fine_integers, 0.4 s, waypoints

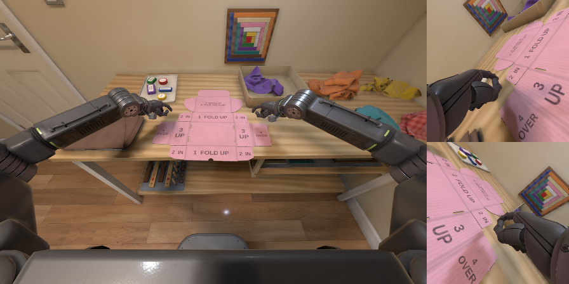R 591 -210 861, 13 5 -99, 93 35 14, 0, tips 28 66 79, 24 92 102, 4 34 54, -8 32 49, -19 31 46. L 602 224 860, 12 -4 -99, -94 33 -13, 0, tips 27 -66 79, 24 -92 102, 5 -34 54, -8 -32 50, -19 -32 46. Base. Head 0 52. Camera 128 0 1292, 61 0 -79, 0 -100 0
59123,-20969,86072,17355,25199,1777,0,2772,6557,7909,2400,9189,10162,421,3416,5405,-839,3154,4942,-1862,3113,4601,60162,22392,85951,-17717,24958,-1652,0,2725,-6567,7910,2435,-9242,10196,456,-3398,5405,-821,-3198,4961,-1863,-3166,4572,0,0,0,2,9065

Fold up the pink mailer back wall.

60323,-20969,82272,17311,25173,1792,0,2801,6654,7980,2402,9180,10165,429,3330,5452,-849,3162,5027,-1848,3115,4592,61362,22392,82151,-17697,24932,-1671,0,2700,-6599,7898,2448,-9268,10229,458,-3399,5396,-807,-3119,5019,-1854,-3168,4563,-5,2,0,6,9065
